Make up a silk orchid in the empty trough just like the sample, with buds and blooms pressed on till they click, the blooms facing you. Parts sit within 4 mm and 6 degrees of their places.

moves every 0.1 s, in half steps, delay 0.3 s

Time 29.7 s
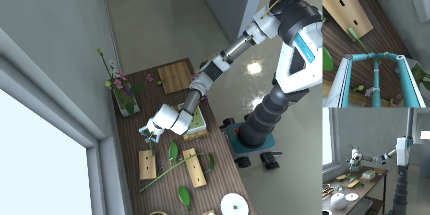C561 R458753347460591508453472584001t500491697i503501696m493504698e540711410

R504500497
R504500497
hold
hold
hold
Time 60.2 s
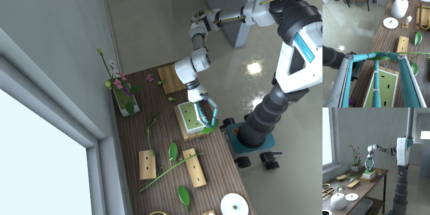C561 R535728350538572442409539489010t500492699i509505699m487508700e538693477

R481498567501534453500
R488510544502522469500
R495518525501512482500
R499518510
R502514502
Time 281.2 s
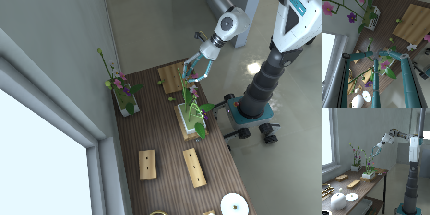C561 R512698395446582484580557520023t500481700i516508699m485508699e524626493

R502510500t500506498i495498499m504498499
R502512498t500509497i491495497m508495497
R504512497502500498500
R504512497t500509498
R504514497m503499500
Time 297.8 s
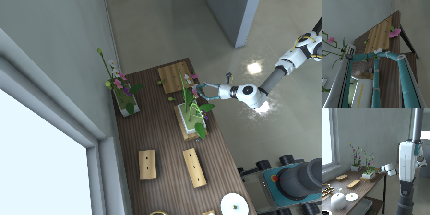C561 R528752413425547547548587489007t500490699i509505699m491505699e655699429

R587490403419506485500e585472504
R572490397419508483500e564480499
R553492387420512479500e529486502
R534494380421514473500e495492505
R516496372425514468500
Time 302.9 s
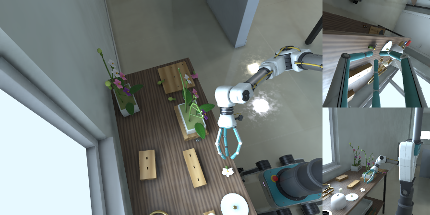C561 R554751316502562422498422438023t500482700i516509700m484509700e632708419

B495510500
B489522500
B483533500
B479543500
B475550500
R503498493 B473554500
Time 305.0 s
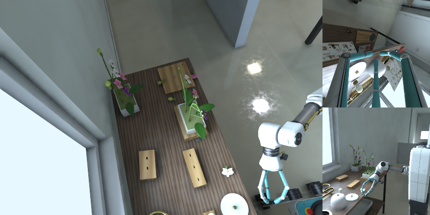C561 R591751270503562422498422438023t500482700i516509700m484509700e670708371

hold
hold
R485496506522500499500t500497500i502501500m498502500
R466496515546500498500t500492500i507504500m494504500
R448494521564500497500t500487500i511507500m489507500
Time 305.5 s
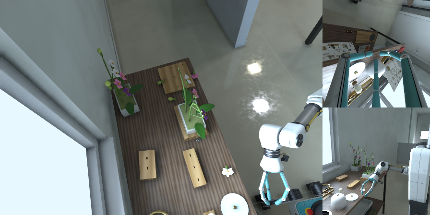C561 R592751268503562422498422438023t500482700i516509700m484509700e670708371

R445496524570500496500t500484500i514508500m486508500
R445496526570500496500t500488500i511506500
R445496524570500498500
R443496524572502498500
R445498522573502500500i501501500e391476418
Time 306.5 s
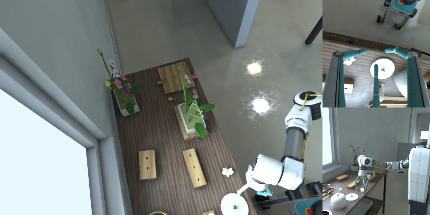C561 R572754282507600497495498400062t500462700i533519700m468518700e631700351

R447508524571500502500e425440398
R452508521565500503500e435440400
R458506520557500504500e449446408
R468502517543500504500e465460426
R478500513529500504500e478474447
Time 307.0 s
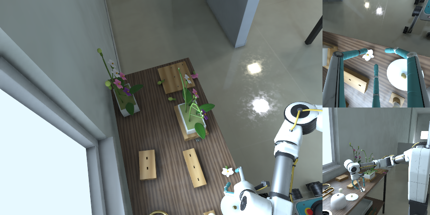C561 R560755291507588547496547412062t500462700i533519700m468518700e612687332

R489500508516500502500
hold
hold
hold
hold
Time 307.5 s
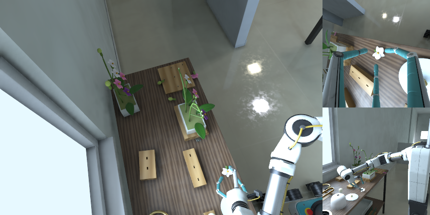C561 R554755295506573568494568427062t500462700i533519700m468518700e604679317

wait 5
R508492499484488502500e501472548
R514490500468478503500e504448586
R516488502470478502500e506450584
hold
hold
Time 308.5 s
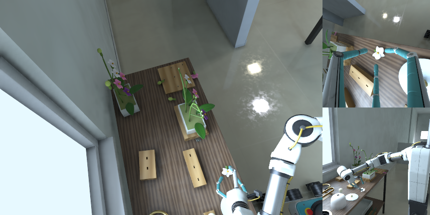C561 R554755295504574567495567426062t500462700i533519700m468518700e604678318

hold
R502496498
hold
hold
hold
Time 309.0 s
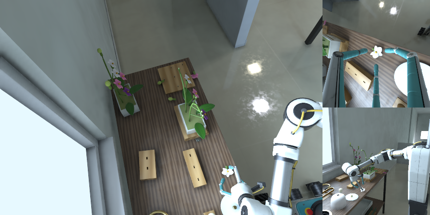C561 R555755294498582557503557418062t500462700i533519700m468518700e604672328

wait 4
R501510510e498492502
R501524520498500498500e499486508
R500530526e502490512
R500532526
R499528522
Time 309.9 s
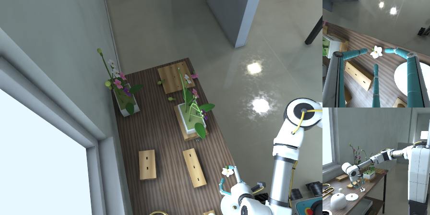C561 R555755295498582557502557418062t500462700i533519700m468518700e604671329

R499524520
R500516514
R501510510
R503504504
hold
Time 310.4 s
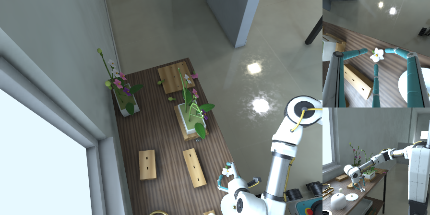C561 R554762300499583556503556417062t500462700i533519700m468518700e605671331

hold
Rt500503500i497498500m503498500
Rt500505500i495497500m505497500
Rt500505500
Rt500505500i495497500m505497500
Rt500505500i499500500m501500500
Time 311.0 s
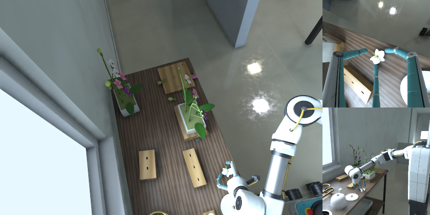C561 R554764302498583556503556417062t500463700i533519700m468518700e606672331

Rt500505500m501500499
Rt500505500
Rt500505500
Rt500505500
Rt500502499i496498499m504498499
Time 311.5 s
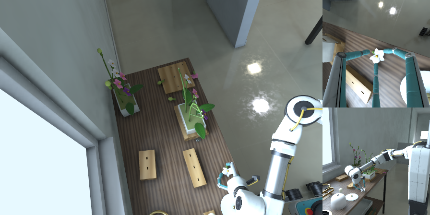C561 R554764302498583556503556417050t500471700i529516700m471516700e606672331

R502494498
R501472496t500500499i495497499
R503446492i496498499m503499500
R503434490
R503440492
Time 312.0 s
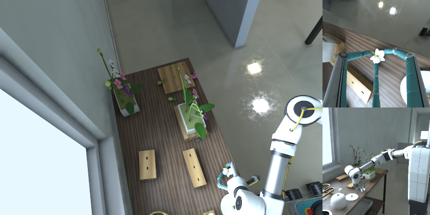C561 R554764302498583556503556417048t500475699i529517700m472516699e606671331

R503460493
R502478498502502500500
hold
hold
hold
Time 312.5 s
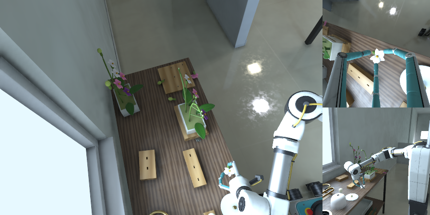C561 R554753300498583556503556417048t500474699i528516699m472516700e605667333

R494460531491510521500
R487422564480522541500e545458615
R481392592470532557500e570446654
R482384600466534559500m503499499e584446652
R480384600464536558500
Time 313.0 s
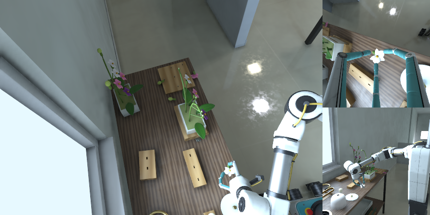C561 R554752301497583556500556417048t500474699i528516699m472516700e605666334

R480384598461536556500
R480384598457536553500
R480382598455536551500
R478382600452536547500
R478384600450536545500
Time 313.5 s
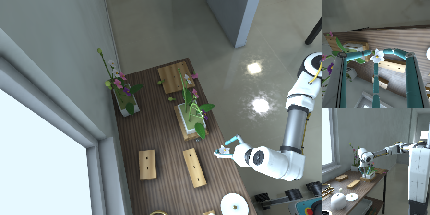C561 R547729320473588538461526412047t500474699i528516699m473515699e623656365

R478386600445534542500i498498500
R478388598443532540500
R476390598439530537500
R472396599438530535500i497499499
R463414596438528531500m502499500
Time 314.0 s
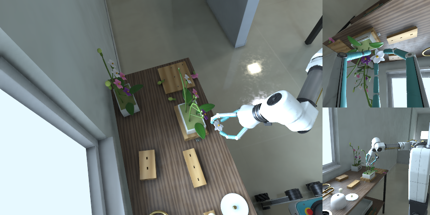C561 R540703342448584514437473428047t500474699i529516700m473515699e654649388

R454438589439526527500
R448470576445520522500
R450498562454516519500
R463518542469510512500
R477526523481506509500
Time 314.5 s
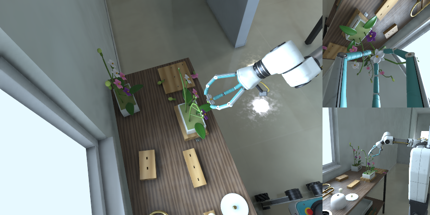C561 R532685359432573494435435459047t500474699i528516699m473515699e668646393

R489524510
R498518500
R502508498500502500500
hold
hold
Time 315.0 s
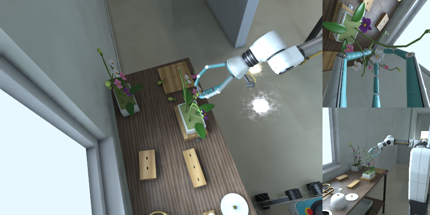C561 R524687368425564483439423481048t500474699i529516699m472515699e670646394

hold
hold
hold
hold
R503496495
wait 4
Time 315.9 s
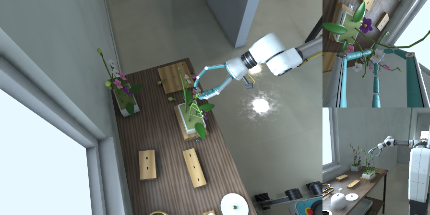C561 R524689368425564484439423481048t500474699i529516699m472515700e670646394

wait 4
R502500500500496500500
R502502500498494500500
R502500500498494500500
hold
hold
hold
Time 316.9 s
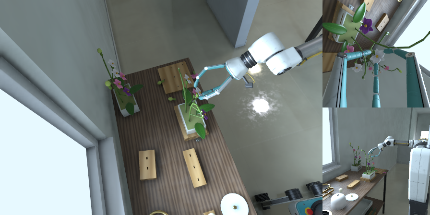C561 R524689368425563482440423480048t500474699i529516699m472515700e670646394

hold
R502500498
R502502498
R500504498
R500502498
R500502498
R500500498
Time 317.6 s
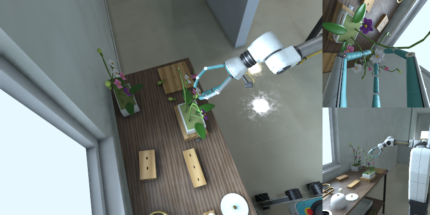C561 R523689368425563481440423480048t500474699i529516699m472515700e670646394

R500500498
R500500498t500501500i496499500
hold
hold
hold
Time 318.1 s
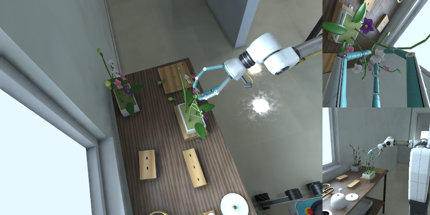C561 R523690368425563481440423480048t500474699i529516699m472516700e669646393

R504494497
R503490495
R507486495t500501500i496498499
R510486497
Ri497498499
Rt500502500
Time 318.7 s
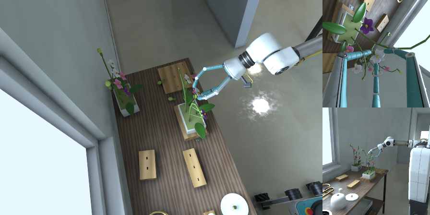C561 R523690368425563481440423480048t500474699i529517700m472516700e669646393

R503496495
hold
hold
hold
hold
hold
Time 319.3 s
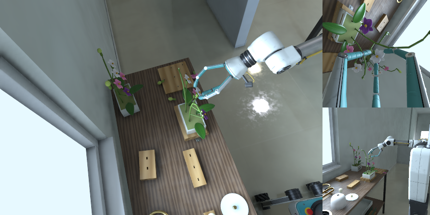C561 R523689368425563481440423480048t500474700i529517699m472516700e670646394

hold
hold
hold
R504496497500500498500
R506496499
R506496499502500498500
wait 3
R501498496
R501500496
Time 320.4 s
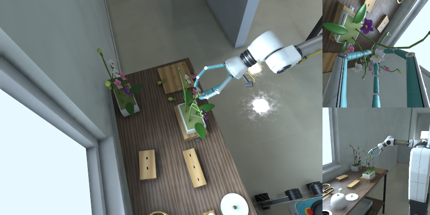C561 R524689368426564481439424480048t500474700i529517699m472516700e670646394

R499500496
R499502496
R500500498
R500500498
R500500498
R500500498
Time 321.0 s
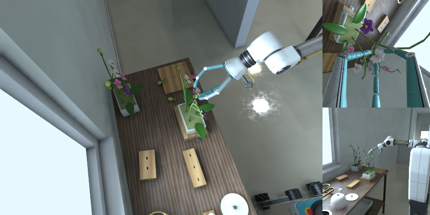C561 R523690368426565481439424480048t500474700i529517699m472516700e669646393

hold
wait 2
R502498498498500500500
R502500500
R502502500
hold
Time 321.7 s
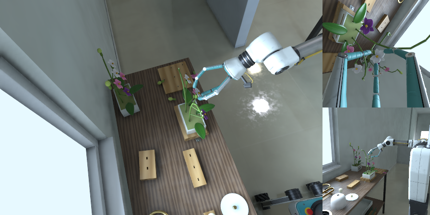C561 R523690368426565481439424480048t500474700i529517699m472516700e668646393

hold
R504500497
hold
Ri496499500
hold
hold
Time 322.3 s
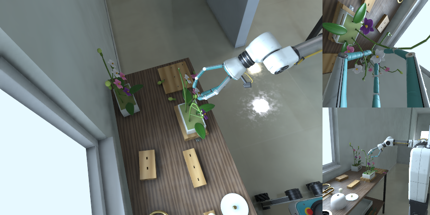C561 R523691368426564481439423480048t500475699i529517699m472516700e668646393

R503494495
R503490495
R505486495502498502500
R505486495i496498499
hold
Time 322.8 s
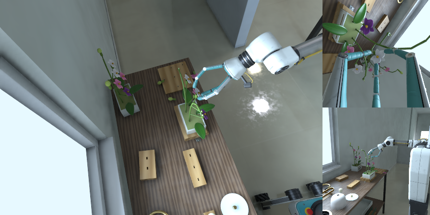C561 R523691368426564481439423480048t500475699i529518700m472516700e669646393

R506492497
Rm504499499
hold
hold
hold
hold
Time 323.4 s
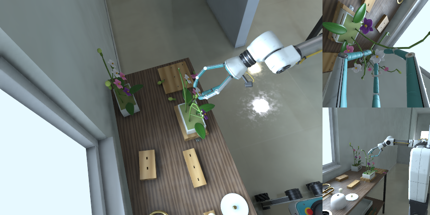C561 R523689368426564480439423479048t500475700i529517700m472516700e669646393

hold
hold
hold
R506496499500500498500
R510496501
R510496501
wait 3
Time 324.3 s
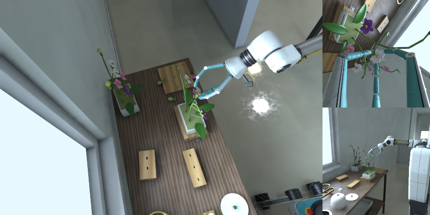C561 R524689368426565480439424479048t500475700i529517700m472516699e669646393

R502498498
R500500498
R498500498
R498502498
hold
R500500498
R500500498
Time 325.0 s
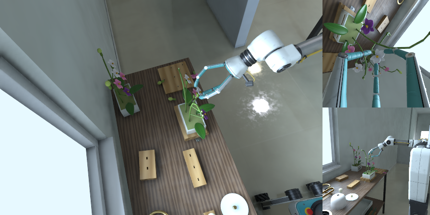C561 R524689368426565480439424479048t500475700i529517700m472516699e669646393

R500500498
hold
hold
hold
R502498498500498498500
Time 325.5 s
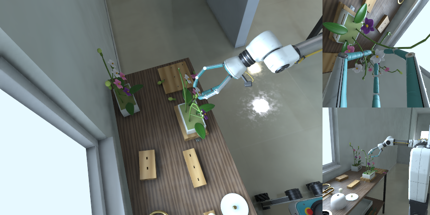C561 R523690369426565480439424479048t500475700i529517700m472516699e669646393

R502500498
R504500497
Ri497497500
R506500497502500500500
R504500497m503499500
Ri496498499
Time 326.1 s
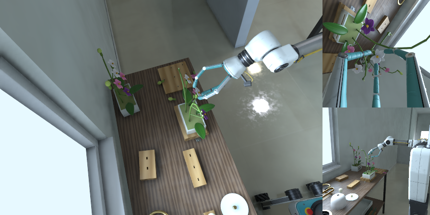C561 R523690369427565479438424479048t500475699i529518700m472516699e668646393

hold
hold
R502494498
R503490495m503497499
R503488495
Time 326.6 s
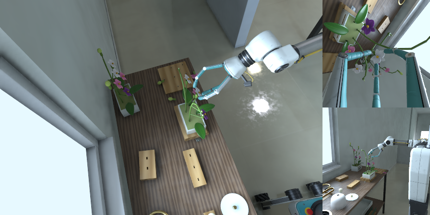C561 R523691369427565480438424478048t500475699i529517700m472517700e668646393

R505488493498500502500m504498499
hold
hold
hold
hold
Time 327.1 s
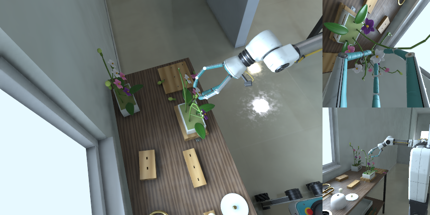C561 R523690368427565480438424479048t500475700i529517700m471516699e669646393

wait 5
R503494495500502498500
R505494493499504496500
R505494491499504496500
R505494493
Rm503500499
hold
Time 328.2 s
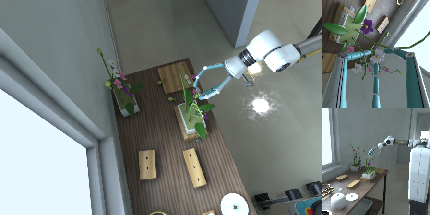C561 R524689368427565480438424480048t500475700i529517700m472516699e669646393

hold
R502498498m503499500
R500500500
R498502500
R498502498
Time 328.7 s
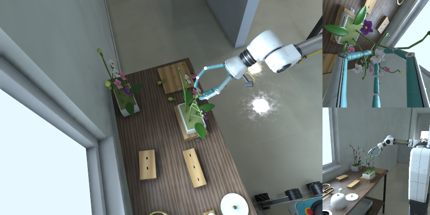C561 R524689367428566481437425481048t500475700i529517700m472517699e668646393

hold
R499500496
R500500498
R500500498
hold
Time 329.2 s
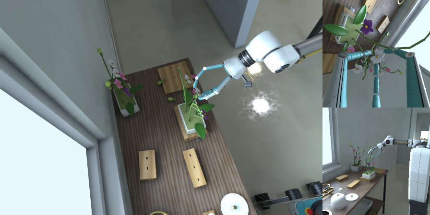C561 R523690368428566481437425481048t500475700i529517700m472517699e668646393

hold
hold
R503500495
hold
R503502495
hold
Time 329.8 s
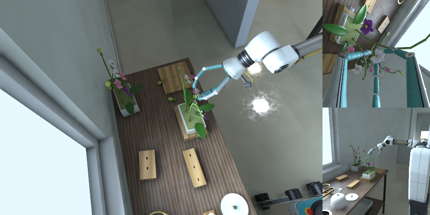C561 R523690368428566481437425481048t500475700i529517700m472517699e667646393

hold
hold
R504496497m503498499
R504490499
R506488499
R506488501m503498500
